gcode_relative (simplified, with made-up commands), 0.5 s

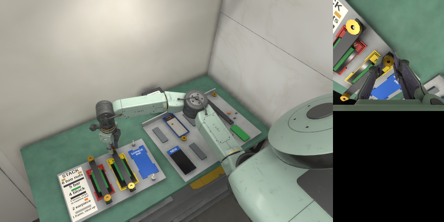R 719 315 68, 0 0 -100, 70 -72 0, 26. Base. Camera 62 479 1021, 56 -39 -73, -53 -84 4

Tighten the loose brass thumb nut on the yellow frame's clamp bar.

G91 G1 X0.5 Y0.2 Z-0.1 A-0.1 B0.1 C-59.6 S23.8
